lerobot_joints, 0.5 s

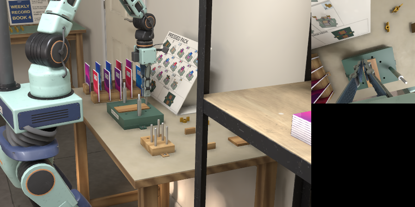R joints -25 29 -9 114 6 37 19, 455 128 97, 1 -1 -100, -13 -99 1, 6. Torso joints 361. Camera -421 -1491 662, 47 82 -32, 87 -49 0
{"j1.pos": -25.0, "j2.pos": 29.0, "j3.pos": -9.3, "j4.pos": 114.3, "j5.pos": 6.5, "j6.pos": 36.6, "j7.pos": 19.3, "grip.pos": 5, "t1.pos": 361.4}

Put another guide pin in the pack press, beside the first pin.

{"j1.pos": -25.2, "j2.pos": 27.8, "j3.pos": -9.6, "j4.pos": 114.3, "j5.pos": 6.1, "j6.pos": 37.7, "j7.pos": 19.5, "grip.pos": 18, "t1.pos": 361.5}
